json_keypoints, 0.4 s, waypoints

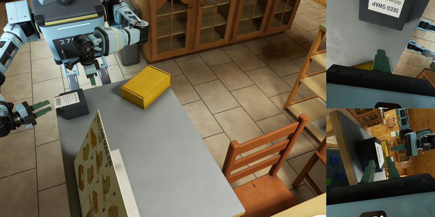R 553 -208 85, -36 93 -8, -3 8 100, 30. L 516 17 128, 0 0 -100, -100 -4 0, 0. Base. Camera 1537 4 946, -65 24 -72, 35 94 -1
{"right": {"points": [596.5, -319.4, 94.6, 553.4, -210.1, 59.7, 552.1, -206.1, 109.5]}, "left": {"points": [515.9, 17.2, 248.2, 505.6, 17.1, 128.2, 525.6, 17.8, 128.2]}, "base": [0.0, 0.0, 0.000]}

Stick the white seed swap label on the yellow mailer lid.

{"right": {"points": [584.3, -288.9, 74.7, 540.2, -177.3, 65.5, 540.4, -177.3, 85.5]}, "left": {"points": [515.5, 17.6, 248.4, 505.3, 17.5, 128.5, 525.3, 18.2, 128.4]}, "base": [0.2, 0.1, 0.000]}
